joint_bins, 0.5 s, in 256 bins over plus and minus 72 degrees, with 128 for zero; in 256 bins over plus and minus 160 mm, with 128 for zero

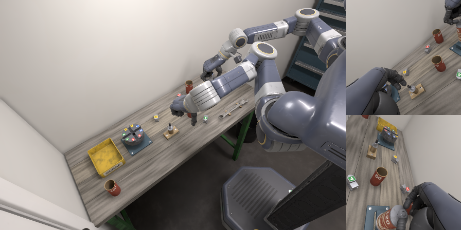R joints 32 90 -93 89 90 -49 0, 524 -20 139, 0 0 -100, 55 84 0, 10, tips 18 29 107, 18 65 107, 6 43 75, -10 40 66, -21 39 59. L joints -41 94 75 130 -65 -100 -89, 388 273 215, 0 0 -100, -100 8 0, 65, tips 15 -7 124, 24 -87 125, 6 -87 125, -9 -40 66, -22 -39 60. Torso joints 545. Base. Camera 20 582 800, 54 -36 -76, -64 -76 -9

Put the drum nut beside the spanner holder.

124 136 120 140 93 125 198 27 128 128 128 128 128 128 128 128 128 128 128 128 128 128 128 128 128 128 128 128 128 128 173 128 128 128 128 128 128 128 128 128 128 128 128 128 128 128 128 128 128 128
